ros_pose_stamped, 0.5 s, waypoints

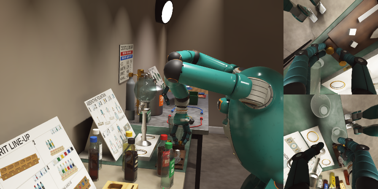R 417 -110 215, -1 0 -100, -96 26 1, 35, tips 0 -26 145, 12 26 147, -12 25 146. L 362 12 47, 0 0 -100, 70 72 0, 25, tips 0 22 145, 12 -20 147, -12 -20 147. Base. Camera 252 1646 555, 18 -97 -17, -98 -19 3
right_pose: {position: {x: 0.4171, y: -0.1099, z: 0.2150}, orientation: {x: 0.607, y: -0.794, z: -0.002, w: 0.003}}
right_gripper: {position: 0.0347}
right_thumb: {thumb_x: 0.0000, thumb_y: -0.0265, thumb_z: 0.1452}
right_index: {index_x: 0.0115, index_y: 0.0256, index_z: 0.1467}
right_middle: {middle_x: -0.0115, middle_y: 0.0250, middle_z: 0.1464}
left_pose: {position: {x: 0.3617, y: 0.0117, z: 0.0474}, orientation: {x: -0.376, y: -0.927, z: 0.000, w: 0.002}}
left_gripper: {position: 0.0251}
left_thumb: {thumb_x: 0.0000, thumb_y: 0.0217, thumb_z: 0.1452}
left_index: {index_x: 0.0115, index_y: -0.0205, index_z: 0.1468}
left_middle: {middle_x: -0.0115, middle_y: -0.0205, middle_z: 0.1468}
base: {forward: 0.0000, left: 0.0000, turn_left: 0.000}

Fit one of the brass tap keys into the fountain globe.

right_pose: {position: {x: 0.4180, y: -0.1095, z: 0.2156}, orientation: {x: 0.607, y: -0.794, z: -0.002, w: 0.003}}
right_gripper: {position: 0.0348}
right_thumb: {thumb_x: 0.0000, thumb_y: -0.0268, thumb_z: 0.1452}
right_index: {index_x: 0.0115, index_y: 0.0258, index_z: 0.1464}
right_middle: {middle_x: -0.0115, middle_y: 0.0256, middle_z: 0.1462}
left_pose: {position: {x: 0.3620, y: 0.0123, z: 0.0466}, orientation: {x: -0.379, y: -0.925, z: -0.001, w: 0.002}}
left_gripper: {position: 0.0092}
left_thumb: {thumb_x: 0.0000, thumb_y: 0.0141, thumb_z: 0.1452}
left_index: {index_x: 0.0115, index_y: -0.0104, index_z: 0.1469}
left_middle: {middle_x: -0.0115, middle_y: -0.0112, middle_z: 0.1468}
base: {forward: 0.0000, left: -0.0003, turn_left: 0.000}
